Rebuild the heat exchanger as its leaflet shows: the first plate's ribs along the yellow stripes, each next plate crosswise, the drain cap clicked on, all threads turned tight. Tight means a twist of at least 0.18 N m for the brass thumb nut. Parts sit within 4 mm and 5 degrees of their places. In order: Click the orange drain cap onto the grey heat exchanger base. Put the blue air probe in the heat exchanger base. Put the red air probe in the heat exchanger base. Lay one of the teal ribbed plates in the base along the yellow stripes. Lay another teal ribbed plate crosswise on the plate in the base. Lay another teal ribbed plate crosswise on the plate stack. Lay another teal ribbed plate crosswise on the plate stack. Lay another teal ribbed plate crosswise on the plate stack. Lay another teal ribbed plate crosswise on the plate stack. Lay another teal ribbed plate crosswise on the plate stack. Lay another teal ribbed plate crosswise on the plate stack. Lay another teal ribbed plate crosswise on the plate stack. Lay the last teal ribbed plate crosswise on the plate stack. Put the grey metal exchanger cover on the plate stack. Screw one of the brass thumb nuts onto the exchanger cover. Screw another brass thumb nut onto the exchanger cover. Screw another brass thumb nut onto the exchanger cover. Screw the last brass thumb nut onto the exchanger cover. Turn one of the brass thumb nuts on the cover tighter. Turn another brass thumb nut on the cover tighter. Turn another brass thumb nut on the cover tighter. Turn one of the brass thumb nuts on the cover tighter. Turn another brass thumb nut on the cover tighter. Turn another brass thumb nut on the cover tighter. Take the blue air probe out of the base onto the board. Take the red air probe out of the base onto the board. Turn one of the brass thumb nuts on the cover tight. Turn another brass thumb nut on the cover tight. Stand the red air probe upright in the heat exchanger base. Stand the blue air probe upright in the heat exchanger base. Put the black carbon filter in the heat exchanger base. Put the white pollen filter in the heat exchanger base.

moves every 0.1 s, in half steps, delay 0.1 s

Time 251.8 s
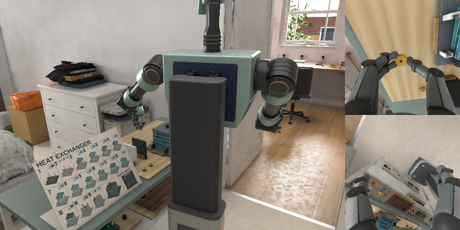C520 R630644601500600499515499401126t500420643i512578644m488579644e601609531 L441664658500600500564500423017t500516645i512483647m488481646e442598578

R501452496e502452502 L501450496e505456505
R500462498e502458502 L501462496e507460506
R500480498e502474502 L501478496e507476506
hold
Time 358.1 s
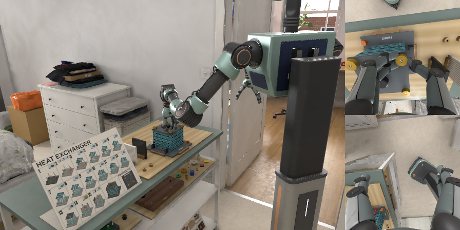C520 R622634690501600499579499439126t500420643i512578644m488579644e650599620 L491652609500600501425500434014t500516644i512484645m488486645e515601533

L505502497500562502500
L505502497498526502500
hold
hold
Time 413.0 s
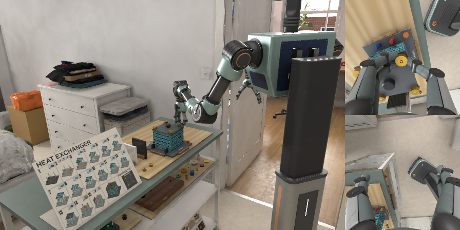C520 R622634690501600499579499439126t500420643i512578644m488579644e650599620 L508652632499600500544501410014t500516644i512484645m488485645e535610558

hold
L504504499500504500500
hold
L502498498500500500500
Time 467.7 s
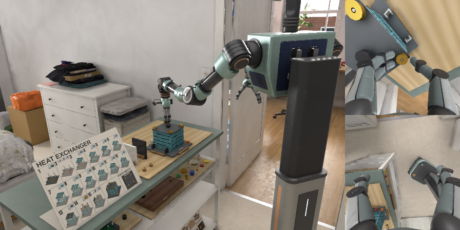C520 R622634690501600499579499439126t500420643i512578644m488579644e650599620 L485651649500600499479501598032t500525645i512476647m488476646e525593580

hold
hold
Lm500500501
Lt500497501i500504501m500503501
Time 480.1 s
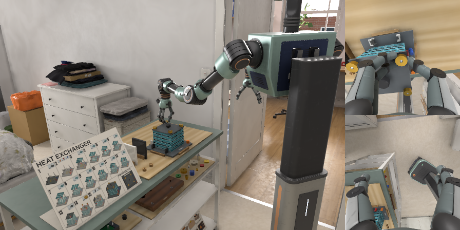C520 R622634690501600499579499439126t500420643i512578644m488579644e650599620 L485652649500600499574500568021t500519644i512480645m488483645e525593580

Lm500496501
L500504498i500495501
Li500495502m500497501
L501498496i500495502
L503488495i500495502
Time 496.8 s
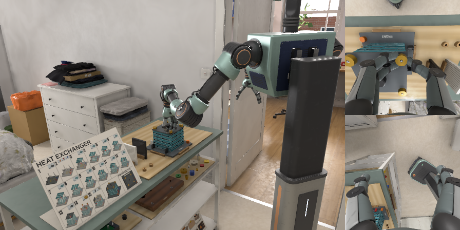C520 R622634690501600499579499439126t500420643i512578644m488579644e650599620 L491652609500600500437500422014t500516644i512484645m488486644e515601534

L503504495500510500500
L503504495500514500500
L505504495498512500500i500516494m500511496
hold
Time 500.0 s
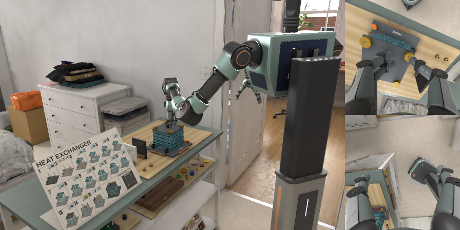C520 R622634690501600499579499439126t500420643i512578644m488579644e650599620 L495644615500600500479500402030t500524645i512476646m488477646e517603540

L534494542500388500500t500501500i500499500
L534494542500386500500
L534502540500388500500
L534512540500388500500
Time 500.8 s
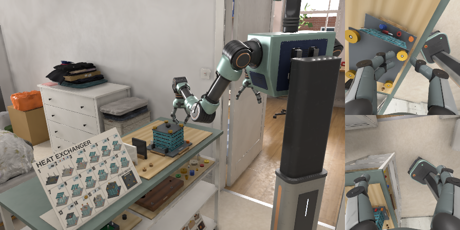C520 R622634690501600499579499439126t500420643i512578644m488579644e650599620 L508649632500600499598500479031t500525645i512476647m488477646e534609559

L503514497
L503504497
Lm500499501
hold
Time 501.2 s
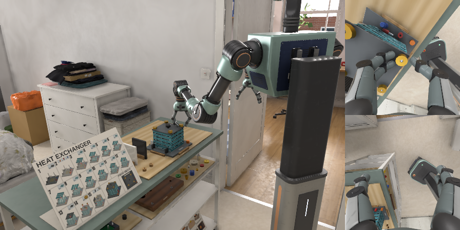C520 R622634690501600499579499439126t500420643i512578644m488579644e650599620 L508652632500600501599500487031t500525645i512476646m488477646e535610559

hold
Lt500492501i500508501m500508501
Lt500489501i500511501m500511501
Lt500492500i500508500m500508500
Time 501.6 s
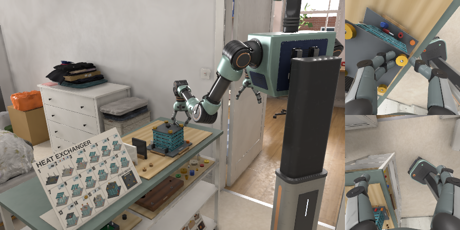C520 R622634690501600499579499439126t500420643i512578644m488579644e650599620 L508652632499600501599501487025t500521646i512479647m488479647e535610559

Lt500494497i500505498m500506498
Lt500488494i500508496m500510496
L503506497t500484492i500511495m500513495
L503504497500506498500t500481491i500513495m500515494
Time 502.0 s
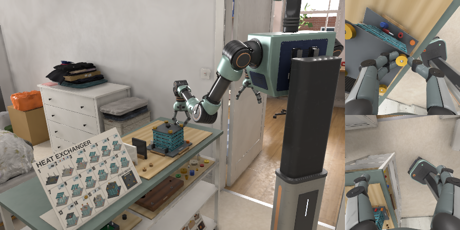C520 R622634690501600499579499439126t500420643i512578644m488579644e650599620 L508652632499600500599501487016t500517645i512484646m488483646e535610559

L503504497500512498500t500480490i500514494m500515494
L503502497500516500500t500479490m500516494
L503502497498518500500i500514495
L503502497498520498500
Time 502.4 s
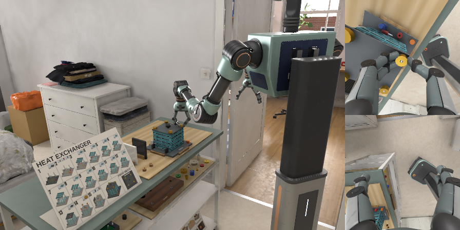C520 R622634690501600499579499439126t500420643i512578644m488579644e650599620 L508652632499600500598501479014t500516644i512485645m488485645e535610559

L501502496500520498500
L501502496500518500500i500515495
L503502497500518500500
L502502498498520498500
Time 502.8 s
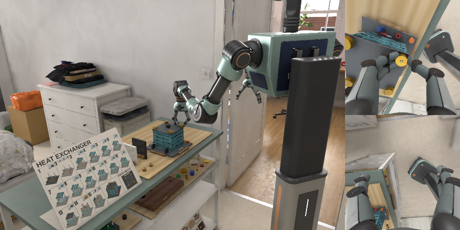C520 R622634690501600499579499439126t500420643i512578644m488579644e650599620 L508652632499600500594501466014t500516644i512485645m488485645e535610558

L500502498498520498500
L503502497500520500500
L503502497500520500500
L502502498498520498500
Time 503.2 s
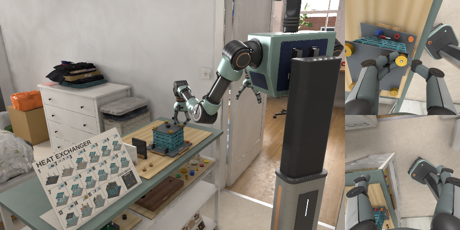C520 R622634690501600499579499439126t500420643i512578644m488579644e650599620 L508652632499600501589501454014t500516644i512485645m488485645e535610558

L502502498498518498500
L502502498500516500500
L502498498500496500500
hold
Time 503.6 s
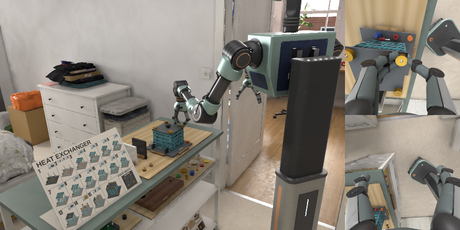C520 R622634690501600499579499439126t500420643i512578644m488579644e650599620 L508652632499600501585501447015t500516644i512484646m488485645e535610558

hold
hold
hold
L500498498500508500500
L500498498500512500500
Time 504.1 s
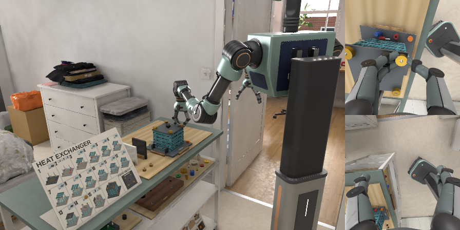C520 R622634690501600499579499439126t500420643i512578644m488579644e650599620 L508652632500600500587500450014t500516644i512484646m488485645e535610558

L502498500500510500500
hold
hold
hold
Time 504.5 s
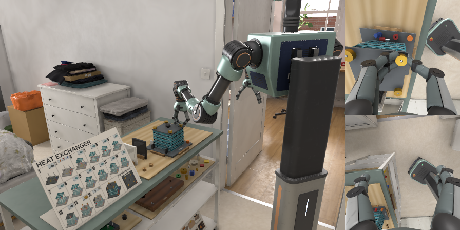C520 R622634690501600499579499439126t500420643i512578644m488579644e650599620 L508652632500600500584501446015t500516645i512484646m488485645e535610558

Lt500484493i500512495m500511496
L502500500t500495498i500504499m500504499
Lt500501500i500499500m500499500
L502500498t500502500i500498500m500498500
Lt500502500i500496500m500497500
Lt500503500i500496500m500496500
Lt500505500i500494501m500494501
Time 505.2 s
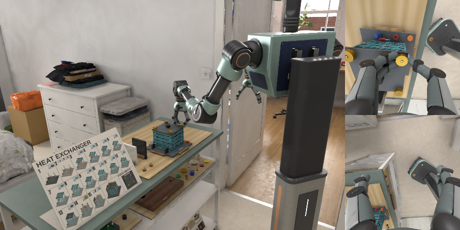C520 R622634690501600499579499439126t500420643i512578644m488579644e650599620 L508652632500600501584501446021t500520645i512482645m488483645e535610558

L502500498i500493501m500492501
Li500493501m500492501
Li500493501m500493501
Li500494501m500494501
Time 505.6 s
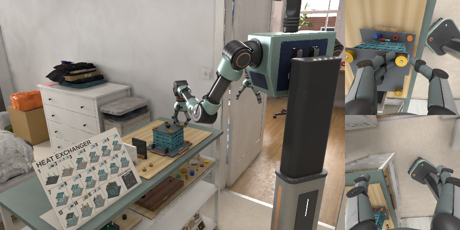C520 R622634690501600499579499439126t500420643i512578644m488579644e650599620 L508652632500600501584501445031t500524645i512477646m488477646e535610558

Li500496502m500495502
L500500498m500496502
L500490498
L500480498m500498501
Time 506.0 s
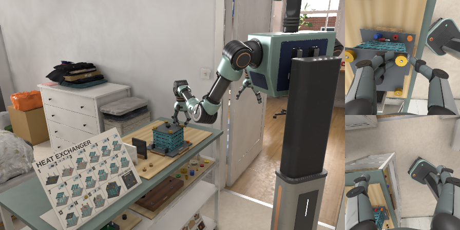C520 R622634690501600499579499439126t500420643i512578644m488579644e650599620 L509652632500600501584501445034t500524645i512474647m488473647e535610558

L500480500i500501500m500502500
L500490498i500503499m500504499
hold
hold
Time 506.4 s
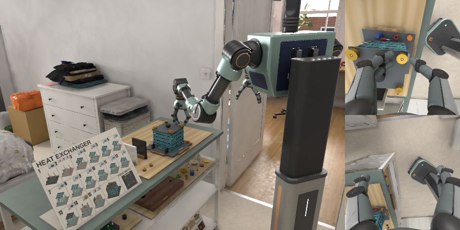C520 R622634690501600499579499439126t500420643i512578644m488579644e650599620 L508649632500600500584500445033t500525645i512474647m488474647e534610559

hold
Li500501500
L500500498
hold
L500498498
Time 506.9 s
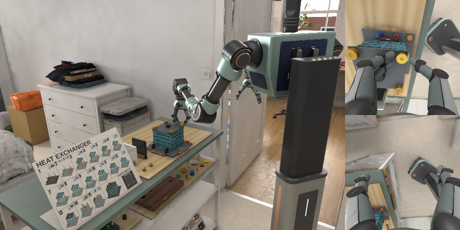C520 R622634690501600499579499439126t500420643i512578644m488579644e650599620 L508649632500600500584500445032t500525645i512476647m488476647e534610559

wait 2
R519510467505496507500 L502478498t500505501i500496500m500496500
R539524435510490512500 L502456498504500501500t500513501i500487500m500488500
R557534408510486512500 L503444497508500500500t500521500i500479500m500480500
R562536395507482508500 L504446493510500500500t500525500i500475500m500475500
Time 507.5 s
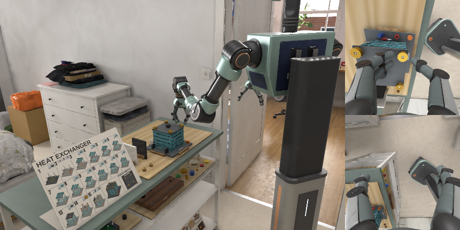C520 R626637684496600503581505442126t500420643i512578644m488579644e653606611 L508645633500600501584501445040t500529646i512472647m488472647e533609559

R563538393503480503500 L503468495508500500500t500527500i500473500m500473500
R562542395502480500500 L500488498t500527500i500475500m500474500
R559548400497482495500 Lt500520500i500478499m500478499
R555552408494482490500 Lt500511500i500486499m500486499
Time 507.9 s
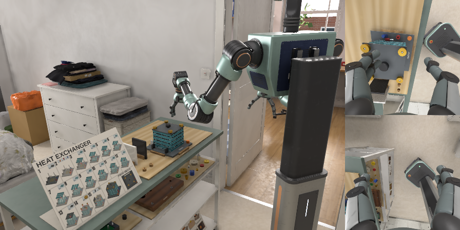C520 R639645661492599506588510454126t500420643i512578644m488579644e665617587 L508638632500600507584504445104t500561647i512441648m488441648e530608557

R539556437492488488500 Lt500505500m500493499
R520556464492492488500 Lt500505499
R508534483493496492500 Lt500503499i500499500
hold
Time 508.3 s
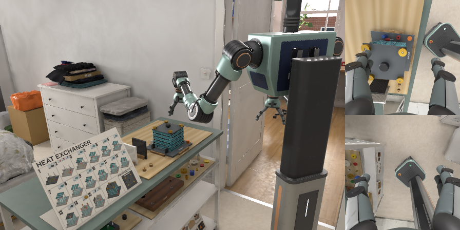C520 R647657647499600501593501463126t500420643i512578644m488579644e669619573 L508638632500600507584504445126t500574646i512426647m488426646e530608557

hold
hold
R502498498
hold
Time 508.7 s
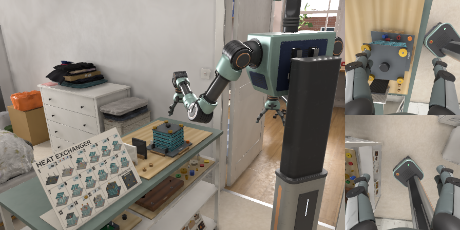C520 R647659646500600499593500463126t500420643i512578644m488579644e669619572 L508638632500600507584504445126t500575645i512426647m488426646e530608557

B502499501
B507494503
B514488506
B522482510
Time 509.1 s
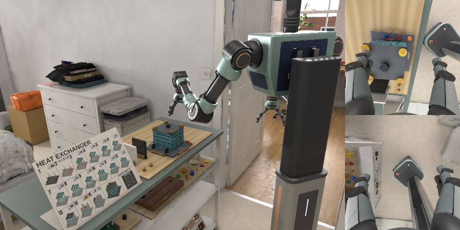C520 R647658647500600500593500463126t500420643i512578644m488579644e669619574 L508638632500600507584504446126t500575645i512426647m488426646e530608558

B529476513
B535471515
B540467518
B545464520
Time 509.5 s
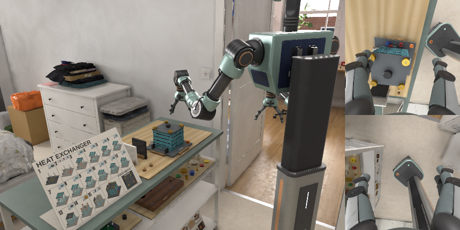C520 R649659663500600500594500467126t500420643i512578644m488579644e674619590 L510638643500600507586504449126t500575645i512426647m488426646e536608569

B548461522
B551459523
B553458523
B553457523
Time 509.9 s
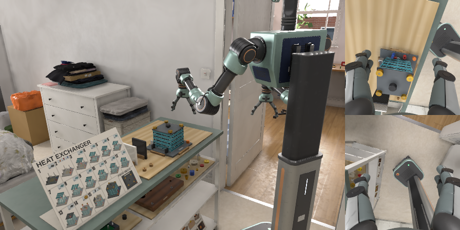C520 R650659689500600499596500473126t500420643i512578644m488579644e679619618 L513638660499600507589504455126t500575645i512426647m488426646e543608588

B552458523
B551459523
R501498496 B548462522
B544465520
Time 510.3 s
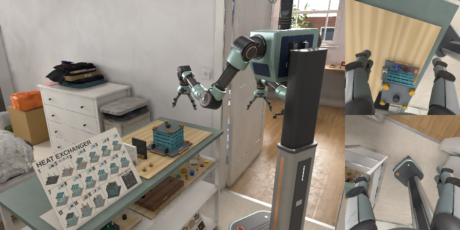C520 R649659719500600499598500480126t500420643i512578644m488579644e683619649 L515638680499600507592504461126t500575645i512426647m488426646e549608610

B540468518
B533472515
B527478512
B521482509
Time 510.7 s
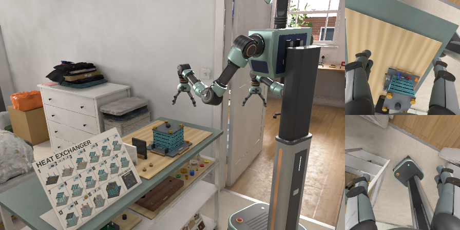C520 R647659741500600499599500485126t500420643i512578644m488579644e685619673 L515638695499600506594504466126t500575645i512426647m488426646e553608626

B513489506
B506495503
hold
hold
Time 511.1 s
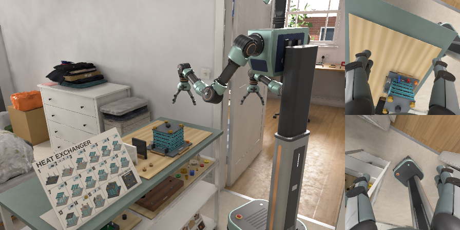C520 R646659749500600499599500487126t500420643i512578644m488579644e685619682 L515638700498600506595504468126t500575645i512426647m488426646e555608632

hold
hold
hold
hold
